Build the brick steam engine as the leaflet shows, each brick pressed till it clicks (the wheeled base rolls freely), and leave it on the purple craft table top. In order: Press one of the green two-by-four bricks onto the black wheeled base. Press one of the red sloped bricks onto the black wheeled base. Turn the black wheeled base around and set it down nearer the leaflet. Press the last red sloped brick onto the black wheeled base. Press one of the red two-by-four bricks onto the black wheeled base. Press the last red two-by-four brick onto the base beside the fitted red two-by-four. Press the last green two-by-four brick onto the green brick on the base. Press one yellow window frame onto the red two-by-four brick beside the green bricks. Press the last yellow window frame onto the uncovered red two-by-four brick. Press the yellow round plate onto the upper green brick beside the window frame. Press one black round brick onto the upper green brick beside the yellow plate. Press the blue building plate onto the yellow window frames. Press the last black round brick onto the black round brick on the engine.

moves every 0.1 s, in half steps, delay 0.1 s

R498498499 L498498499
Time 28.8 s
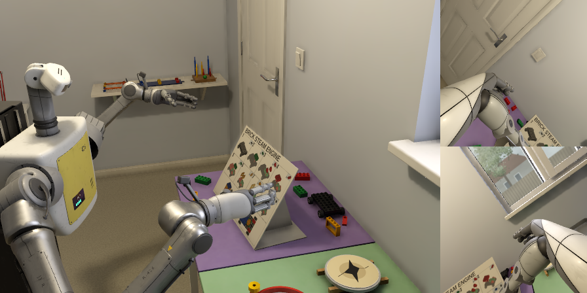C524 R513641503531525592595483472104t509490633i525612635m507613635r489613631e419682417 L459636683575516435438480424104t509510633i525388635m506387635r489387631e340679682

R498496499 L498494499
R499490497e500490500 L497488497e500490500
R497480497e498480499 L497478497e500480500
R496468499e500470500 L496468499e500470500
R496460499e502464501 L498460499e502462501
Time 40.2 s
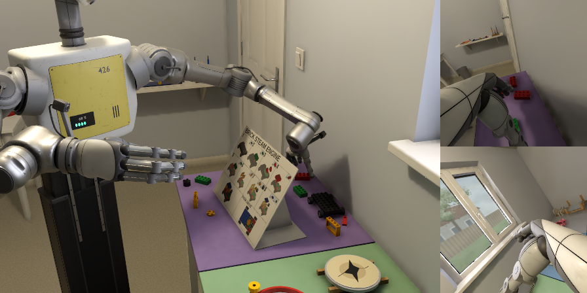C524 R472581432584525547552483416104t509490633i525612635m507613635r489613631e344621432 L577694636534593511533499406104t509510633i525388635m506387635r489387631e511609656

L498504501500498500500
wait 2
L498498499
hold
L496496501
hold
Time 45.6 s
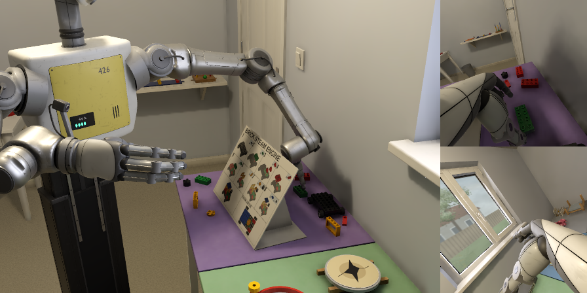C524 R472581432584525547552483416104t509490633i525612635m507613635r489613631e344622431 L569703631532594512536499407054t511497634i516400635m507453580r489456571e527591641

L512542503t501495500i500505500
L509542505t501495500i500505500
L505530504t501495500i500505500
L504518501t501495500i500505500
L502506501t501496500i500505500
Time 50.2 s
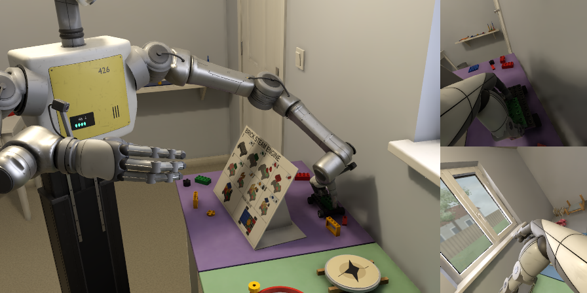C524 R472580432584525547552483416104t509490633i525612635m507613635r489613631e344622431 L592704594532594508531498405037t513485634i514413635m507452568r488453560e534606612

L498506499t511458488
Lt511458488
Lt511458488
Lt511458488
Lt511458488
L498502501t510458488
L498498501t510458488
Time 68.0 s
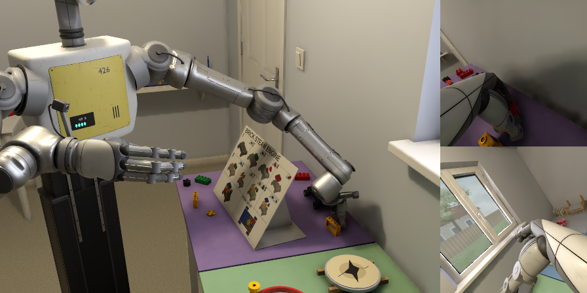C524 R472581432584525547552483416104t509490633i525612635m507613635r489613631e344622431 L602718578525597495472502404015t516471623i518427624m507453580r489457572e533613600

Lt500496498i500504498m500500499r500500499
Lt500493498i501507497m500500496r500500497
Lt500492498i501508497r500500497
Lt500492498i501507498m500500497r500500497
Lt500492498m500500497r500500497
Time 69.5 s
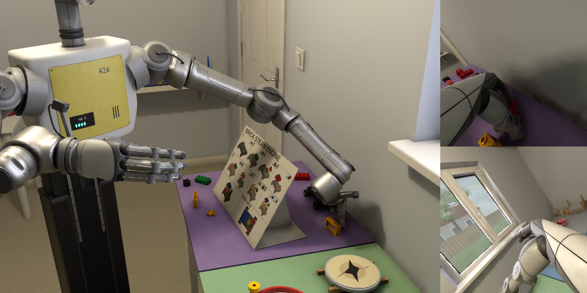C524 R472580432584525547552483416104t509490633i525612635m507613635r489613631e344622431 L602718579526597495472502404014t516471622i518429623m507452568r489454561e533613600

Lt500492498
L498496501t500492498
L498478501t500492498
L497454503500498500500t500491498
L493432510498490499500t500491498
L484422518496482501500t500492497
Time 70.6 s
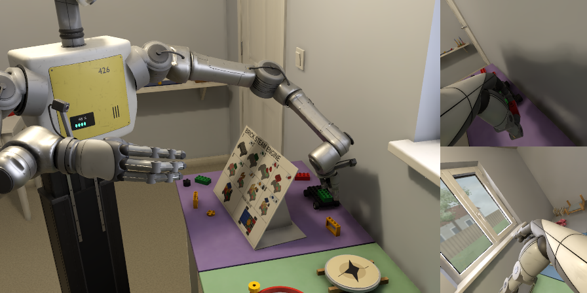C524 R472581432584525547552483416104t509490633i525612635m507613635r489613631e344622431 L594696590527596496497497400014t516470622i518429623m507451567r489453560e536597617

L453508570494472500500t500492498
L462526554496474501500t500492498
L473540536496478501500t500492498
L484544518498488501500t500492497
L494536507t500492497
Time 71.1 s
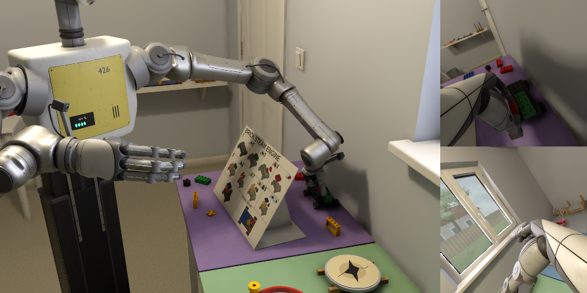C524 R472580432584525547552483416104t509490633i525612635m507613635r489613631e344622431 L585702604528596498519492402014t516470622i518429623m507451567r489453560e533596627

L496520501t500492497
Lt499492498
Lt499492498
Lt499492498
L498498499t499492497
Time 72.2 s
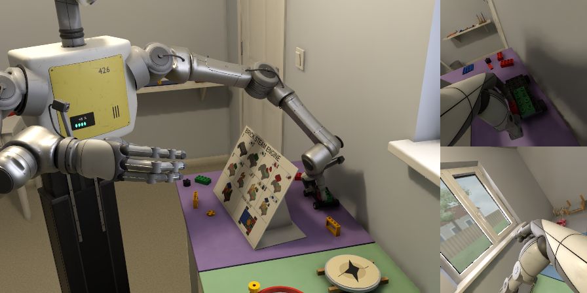C524 R472580432584525547552483416104t509490633i525612635m507613635r489613631e344622431 L586707604528596495526487404014t516470622i518429623m507451567r489453560e532601626

L498500499t499492498
Lt499492497
Lt499492497
Lt499492497
L498498501t499492497
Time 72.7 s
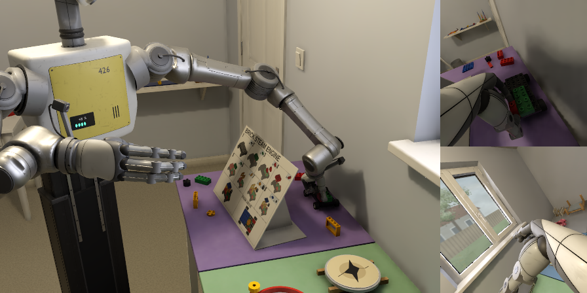C524 R472581432584525547552483416104t509490633i525612635m507613635r489613631e344622431 L586708604529596495526487404014t516470622i518429623m507451567r489453560e532601626

L498500501498500499500t499492498
L498500501t499492498
L498500501t499492498
Lt499491497
Lt499491497
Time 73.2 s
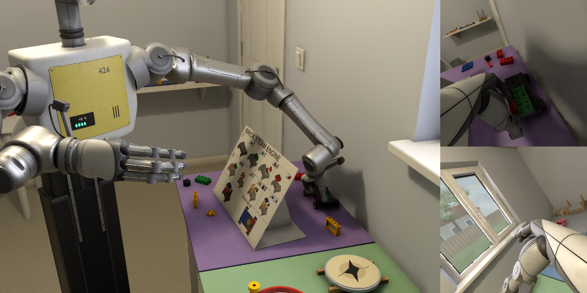C524 R472580432584525547552483416104t509490633i525612635m507613635r489613631e344622431 L586709604529596494526486405014t516470622i518429623m507451567r489453560e531602626

Lt499492497
Lt499492497
Lt499492497
Lt499492497
Lt499492498
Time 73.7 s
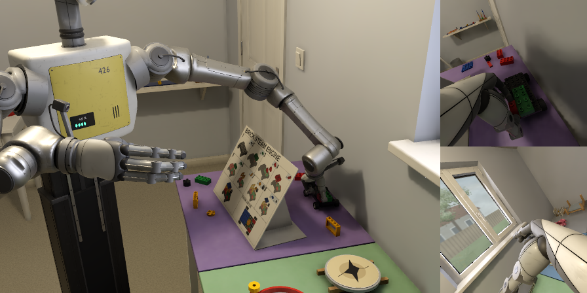C524 R472581432584525547552483416104t509490633i525612635m507613635r489613631e344622431 L586709604529596494526486404014t516470622i518429623m507451567r489453560e531602626

Lt499496499i500503499
Lt500499500i500501500
L498492501t500501500i500499500
L498482501
L497474503t500501500i500499500
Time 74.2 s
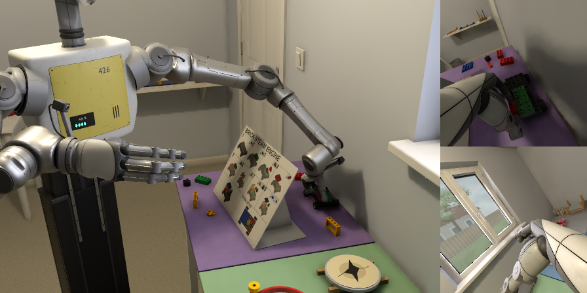C524 R472581432584525547552483416104t509490633i525612635m507613635r489613631e344622431 L586708604529596494526486404016t516471622i518428623m507451567r489453560e531601626

L495474511
L494476513i500499500m500501503r500501503
L496478507m500502507r500502505
L498484501m500502508r500501506
Lm500501507r500501506
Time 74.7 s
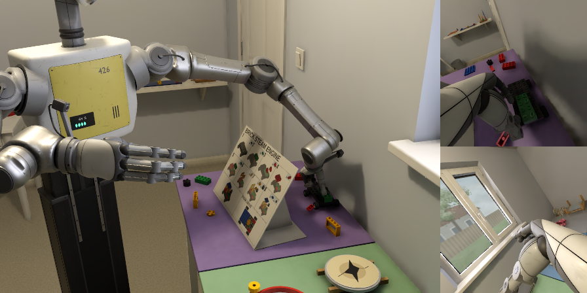C524 R472580432584525547552483416104t509490633i525612635m507613635r489613631e344622431 L585702606529596494526486404016t516472622i518427623m507453573r489455564e531597630

Li500499501m500500505r500501505
Lm500499504
Lr500501502
hold
Lt500498500i500502500
Lt501495500i500505500
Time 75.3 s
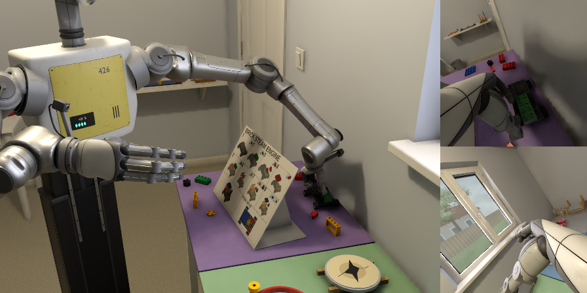C524 R472580432584525547552483416104t509490633i525612635m507613635r489613631e344622431 L585702606529596494526486404017t516472622i518426624m507453580r489457571e532596630

Lt501494500i500506500
L496496499t501495500i501506500
Lt501494500i501506500
Lt501495500i501506500
L498498499t501495500i500506500
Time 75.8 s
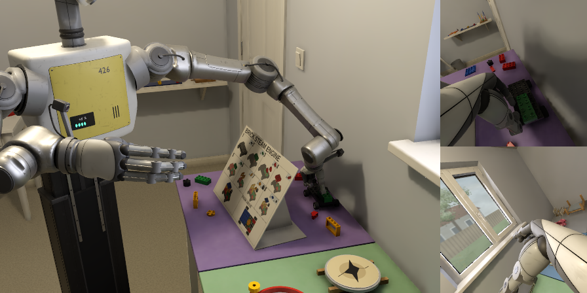C524 R472580432584525547552483416104t509490633i525612635m507613635r489613631e344622431 L585702606529596494526486404004t517464623i519435624m507453580r489457571e532596630

Lt501495500i500506500
Lt501495500i501506500
L496502499t501495500i501506499
L496508499t500498499i500503498
L498510501t501495498i501506497m500500498r500500498
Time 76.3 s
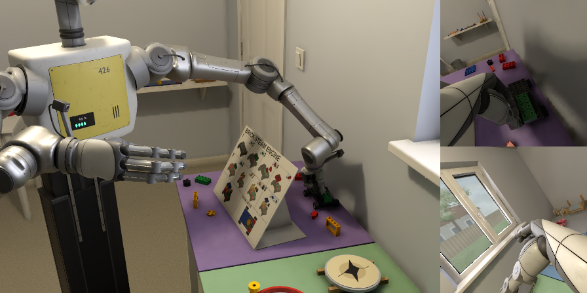C524 R472580432584525547552483416104t509490633i525612635m507613635r489613631e344622431 L585703606529596494526486404000t518457623i520443624m507453580r489457571e532596630

L499508502t501496498i501504498m500500496r500500497
L498508499t500496499r500500497
L498510499m500500497r500500497
L498510499m500500497r500499498
L498508499r500499498
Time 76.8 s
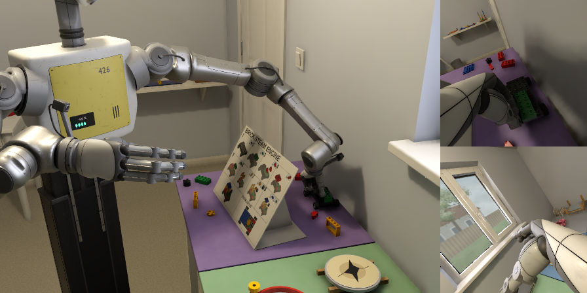C524 R472580432584525547552483416104t509490633i525612635m507613635r489613631e344622431 L585706606528596494526486404000t519456622i520444624m507453575r489456567e531599628

Lt500498499i500502499
hold
hold
L498492501
L498486501
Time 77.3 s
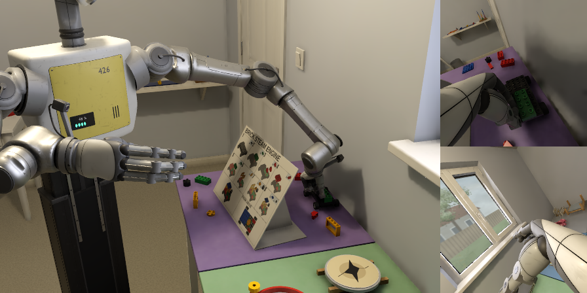C524 R472580432584525547552483416104t509490633i525612635m507613635r489613631e344622431 L585707606529596494526486404000t519456622i520444624m507453574r489456565e531600628

L496484501
L496488499
L496492499
L498492499
L498492499
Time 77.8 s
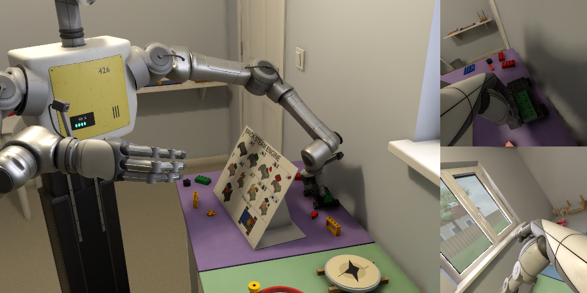C524 R472581432584525547552483416104t509490633i525612635m507613635r489613631e344622431 L585704606529596494526486404000t519456622i520444624m507453574r489456565e531598629

L498492499
L498490501
L498486501
L498482501
L496478501
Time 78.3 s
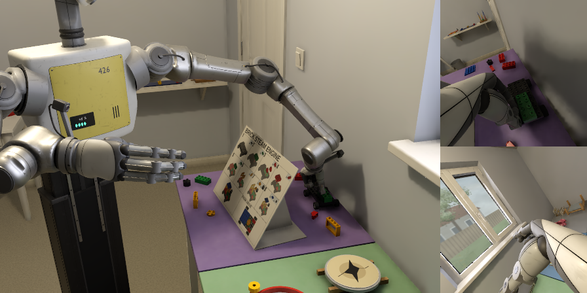C524 R472580432584525547552483416104t509490633i525612635m507613635r489613631e344622431 L585702606529596494526486404000t519456622i520444624m507453574r489456565e532597630

L496484499t500498499
Li500501499
hold
hold
L488496521502498501500t500499499
L475494543504496501500t499504500i500496500m500500501r500500501
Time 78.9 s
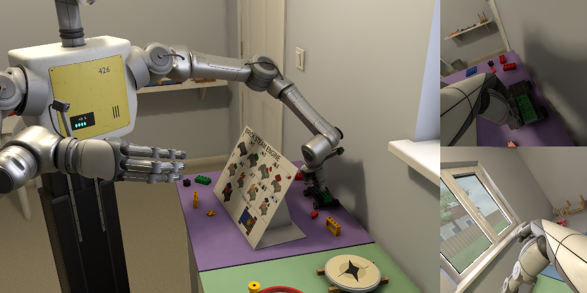C524 R472581432584525547552483416104t509490633i525612635m507613635r489613631e344622431 L585700606529596494526486405000t519456622i519443624m507453574r489456565e531594631

L462494566504492501500t498512501i499487501m500501504r500501504
L454494580506492502500t497517500i498482500m500500506r500501506
L449492589506492502500i498485500
L449492589506490502500t499507500
L449492589508490502500i500498500
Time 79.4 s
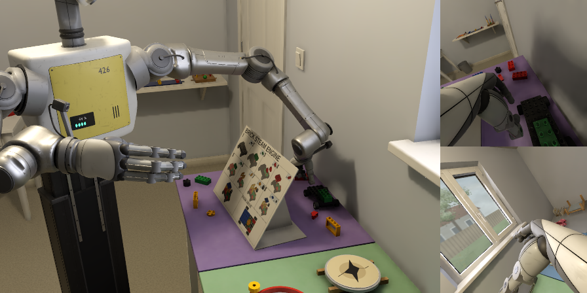C524 R472580432584525547552483416104t509490633i525612635m507613635r489613631e344622431 L576699623528596500532491406017t516472622i518426624m507453579r489457571e528588641

L449494589507490504500
L449494591507490504500i500501500
L449494591505490504500
L447492591505490504500t500499500i500501500
L450496588507490504500
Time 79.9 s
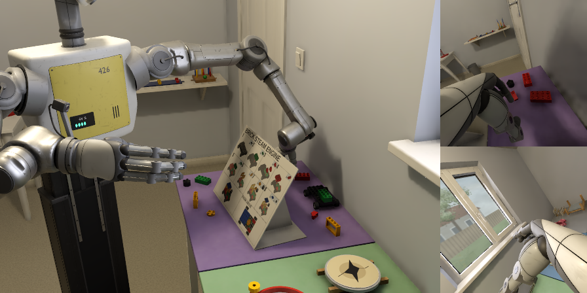C524 R472580432584525547552483416104t509490633i525612635m507613635r489613631e344622431 L562698648525596508541497409020t516474622i518424624m507453580r489457572e523580650

L459510576507492504500
L473528559505494504500
L486536533502496501500
L496536513
L499520502
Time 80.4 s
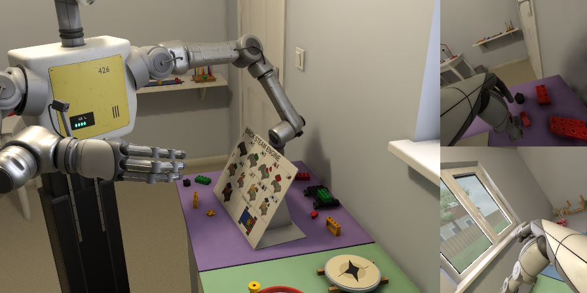C524 R472580432584525547552483416104t509490633i525612635m507613635r489613631e344622431 L554703666522597514547502412019t516473622i518425624m507453580r489457572e520581654

hold
hold
hold
L498498499
hold
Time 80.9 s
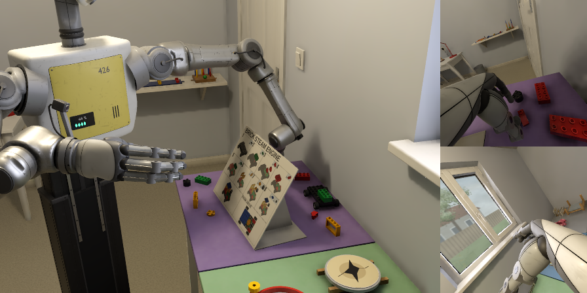C524 R472580432584525547552483416104t509490633i525612635m507613635r489613631e344622431 L554706666522597514547502412019t516473622i518425624m507453580r489457572e520584654

hold
L498498499
hold
L498498499
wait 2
L502522501
L506544502
L507550504
L505540506
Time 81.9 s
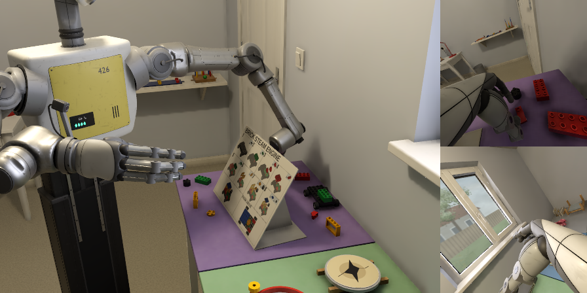C524 R472581432584525547552483416104t509490633i525612635m507613635r489613631e344622431 L555711666522597514547502412019t516473622i518425624m507453580r489457572e520589653

L501528502
L499516502
L500506500
hold
hold
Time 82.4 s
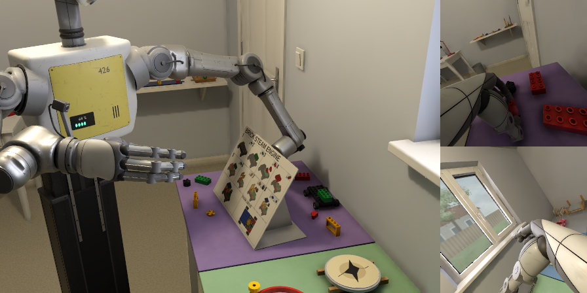C524 R472580432584525547552483416104t509490633i525612635m507613635r489613631e344622431 L556718667522597514547502412019t516473622i518425624m507453580r489457572e520596651

L498500501t500501500
hold
L498496501
L498494501t500501501
L498494499
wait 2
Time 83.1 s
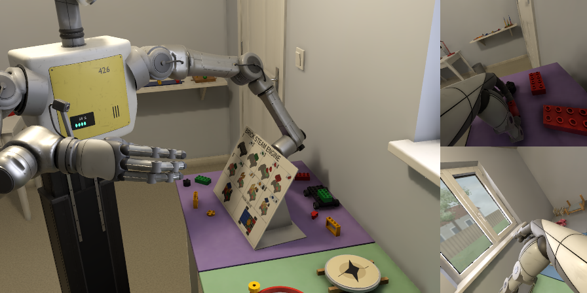C524 R472580432584525547552483416104t509490633i525612635m507613635r489613631e344622431 L556718667522597514547502412019t516474622i518425624m507453580r489457572e520596651

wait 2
Lt501498500i500502500
Lt501494500i500505500
Li500505500
Lt500499500i500501500
Lt500497498i500503498r500500499
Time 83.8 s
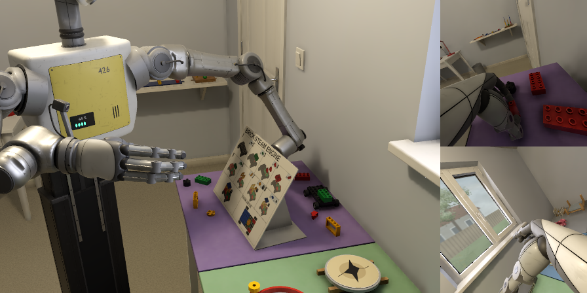C524 R472580432584525547552483416104t509490633i525612635m507613635r489613631e344622431 L556718667522597514547502412015t516471623i517427624m507453580r489457572e520596651

L498498501t500494498i501506497m500500497r500500497
Lt500492498i501508497
Lt500492498m500500497r500500497
Lt500492498m500500497r500500497
Lt501491498m500500497r500500497
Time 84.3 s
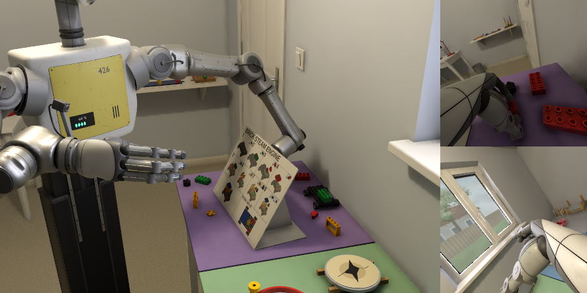C524 R472581432584525547552483416104t509490633i525612635m507613635r489613631e344622431 L556718667522597514547502412014t516471622i518429623m507452576r489457568e520596651

Lt501491498m500500497r500500497
L498494499t500492498m500500497r500499497
L498476499
L499454496t500492498m500500497r500499497
L509442476500504500500
